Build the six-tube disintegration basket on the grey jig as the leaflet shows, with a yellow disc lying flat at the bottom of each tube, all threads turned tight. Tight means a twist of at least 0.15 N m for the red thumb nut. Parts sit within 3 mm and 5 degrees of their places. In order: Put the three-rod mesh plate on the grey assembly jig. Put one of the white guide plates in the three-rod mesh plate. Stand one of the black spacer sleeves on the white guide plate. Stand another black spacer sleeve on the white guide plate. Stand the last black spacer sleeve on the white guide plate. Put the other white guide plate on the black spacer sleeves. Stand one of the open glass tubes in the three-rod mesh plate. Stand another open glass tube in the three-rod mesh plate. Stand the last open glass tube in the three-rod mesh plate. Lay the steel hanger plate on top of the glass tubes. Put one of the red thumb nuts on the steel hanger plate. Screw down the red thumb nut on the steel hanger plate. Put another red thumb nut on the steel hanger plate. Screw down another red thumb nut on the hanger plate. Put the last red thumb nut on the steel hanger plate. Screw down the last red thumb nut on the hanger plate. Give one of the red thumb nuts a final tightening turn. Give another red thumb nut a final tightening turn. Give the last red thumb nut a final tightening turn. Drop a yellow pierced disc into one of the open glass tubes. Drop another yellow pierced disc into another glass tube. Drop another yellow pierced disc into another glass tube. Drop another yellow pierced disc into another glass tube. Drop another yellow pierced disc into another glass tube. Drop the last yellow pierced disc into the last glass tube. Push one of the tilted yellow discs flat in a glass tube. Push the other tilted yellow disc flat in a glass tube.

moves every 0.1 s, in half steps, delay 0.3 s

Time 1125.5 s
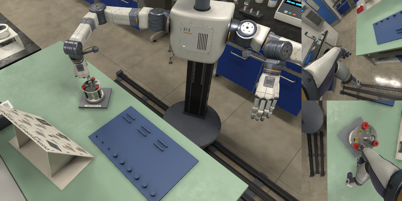C548 R397724512487568572513573433060t515517607i527643597m505541564r490538559l479538554e417671571 L591690407500600500538500593096t515512623i521395624m504393625r487394622l472395602e671678454

R500510500i499500500
R500510500i499499501
R502510500i499499502
R500506500498500500500i500500501
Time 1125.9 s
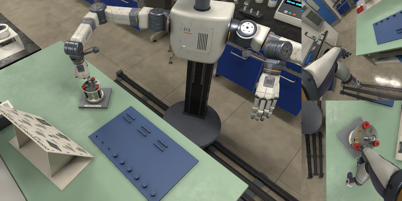C548 R397726512487570570513572431060t515517607i527643597m505541564r490538559l479538554e417671572 L591690407500600500538500593096t515512623i521395624m504393625r487394622l472395602e671678454

Ri501501499
Ri501502497
R500502500i502503496
Ri502503496
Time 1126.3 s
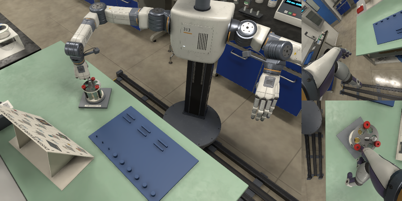C548 R397728512487571570513571431060t515517607i526643598m505541564r490538559l479538554e417671573 L591690407500600500538500593096t515512623i521395624m504393625r487394622l472395602e671677454

R500502500502500500500
Ri501501497
Ri501500499
hold
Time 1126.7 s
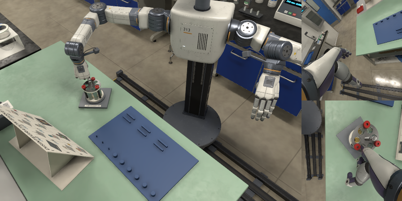C548 R397728512487571569513571430061t515517607i527644596m505541564r490538559l479538554e418671573 L591690407500600500538500593096t515512623i521395624m504393625r487394622l472395602e671678454

Ri499496505
Ri498496505
R502500498
Ri499498503
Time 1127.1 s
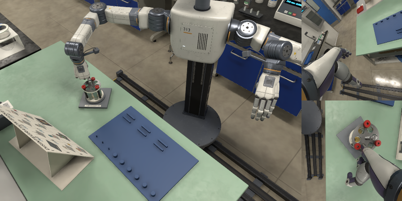C548 R397728512487571570513571431060t515517607i527643597m505541564r490538559l479538554e418671573 L591690407500600500538500593096t515512623i521395624m504393625r487394622l472395602e671678454

Ri499498503
hold
Ri499497503
Ri499497503
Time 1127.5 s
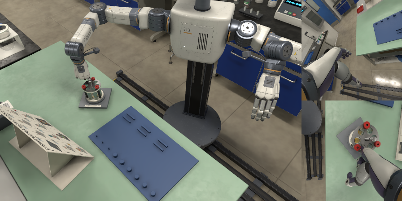C548 R397728512487571569513571430059t515517607i526641600m505541564r490538559l479538554e418671573 L591690407500600500538500593096t515512623i521395624m504393625r487394622l472395602e672678454

Ri499497503
Ri499497503
Ri499497503
hold
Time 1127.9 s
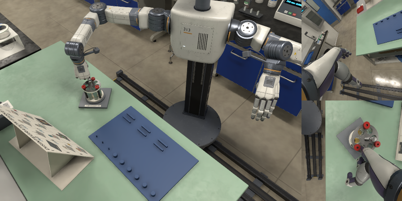C548 R397728512487571569513570430058t515517607i525639602m505541564r490538559l479538554e418671573 L591690407500600500538500593096t515512623i521395624m504393625r487394622l472395602e672678454

Ri498497503
Ri498497504
hold
hold
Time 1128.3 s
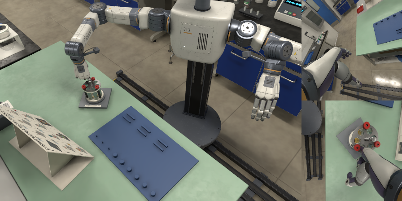C548 R397728512487571569513570430058t515517607i525638603m505541564r490538559l479538554e418671573 L591690407500600500538500593096t515512623i521395624m504393625r487394622l472395602e671678454

hold
Ri499498502
hold
hold
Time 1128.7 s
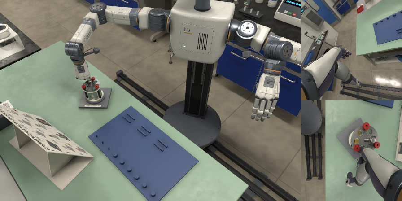C548 R397728511487571569513570430057t515517607i524636605m505541564r490538559l479538554e417671573 L591690407500600500538500593096t515512623i521395624m504393625r487394622l472395602e672678454

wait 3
R496500504
R496498504
R496494504
R498494504
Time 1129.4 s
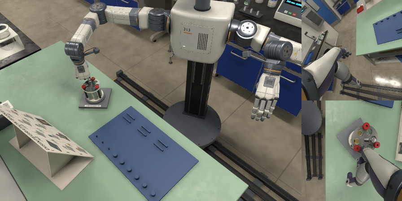C548 R397728511487571569513570430057t515517607i524637605m505541564r490538559l479538554e417671573 L591690407500600500538500593096t515512623i521395624m504393625r487394622l472395602e671678454

R498494504
Ri499497503
hold
hold
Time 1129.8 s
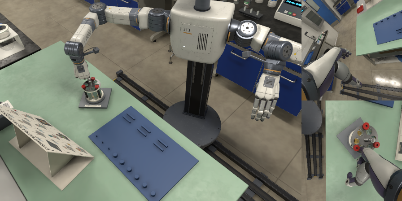C548 R397727512487570570513571431057t515517607i524637605m505541564r490538559l479538554e417671573 L591690407500600500538500593096t515512623i521395624m504393625r487394622l472395602e672678454

Ri498496504
hold
Ri500499501
Ri502506493
hold
Ri502504495
Ri501504495
Ri500504495
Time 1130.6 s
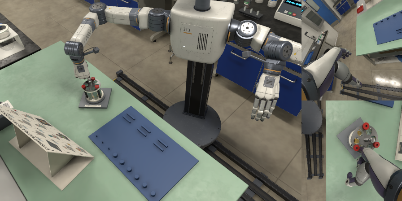C548 R397727512487570570513571431058t515517607i524638603m505541564r490538559l479538554e417671572 L591690407500600500538500593096t515512623i521395624m504393625r487394622l472395602e671678454

Ri498504495
Ri497504495
R500500500i497504495
Ri498504495
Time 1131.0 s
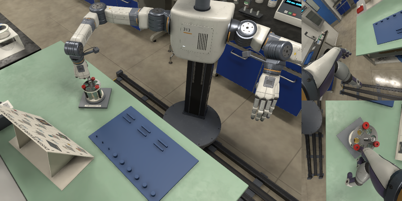C548 R397726512487570570513571431059t515517607i526641600m505541564r490538559l479538554e417671573 L591690407500600500538500593096t515512623i521395624m504393625r487394622l472395602e671678454

Ri499503496
Ri501501499
Ri502498502
Ri502496505
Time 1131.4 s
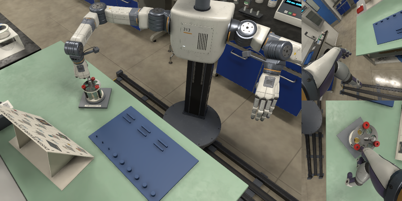C548 R397726512487570570513571431061t515517607i523644596m505541564r490538559l479538554e417671573 L591690407500600500538500593096t515512623i521395624m504393625r487394622l472395602e671678454

hold
Ri501499501
Ri501502498
Ri501504495
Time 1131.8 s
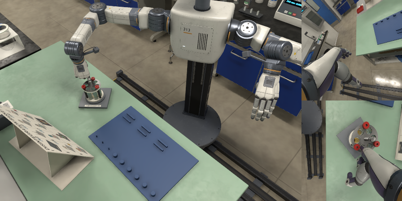C548 R397726512487570570513571431060t515517607i525643598m505541564r490538559l479538554e417671573 L591690407500600500538500593096t515512623i521395624m504393625r487394622l472395602e671678454

hold
R498500502498500498500i500504495
R498500502496500498500i500503496
R500502500494500500500i500501498
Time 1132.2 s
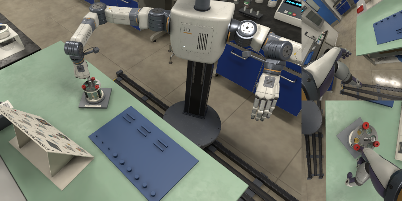C548 R397726512487570570513571431060t515517607i526642599m505541564r490538559l479538554e417671573 L591690407500600500538500593096t515512623i521395624m504393625r487394622l472395602e672678454

R500504500i501503496
R500506500i501504495
R500506500i501504495
R500508498i501504495
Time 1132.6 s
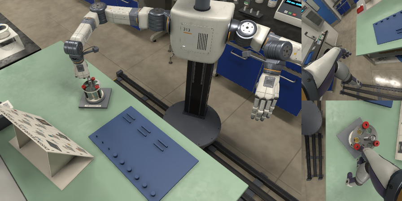C548 R397727512487572568513569429060t515517607i526644597m505541564r490538559l479538554e418671574 L591690407500600500538500593096t515512623i521395624m504393625r487394622l472395602e671678454

hold
hold
R500500498506500500500i500504495
R500492498516500501500
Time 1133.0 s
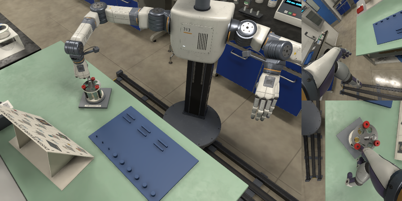C548 R397728512487572568513569429061t515517607i527645595m505541564r490538559l479538554e418671574 L591690407500600500538500593096t515512623i521395624m504393625r487394622l472395602e671678454

R500488496526500505500
R502484494530500507500i500501498e486490450 Le500500498
R502486496528500505500i500498502
Ri499493508
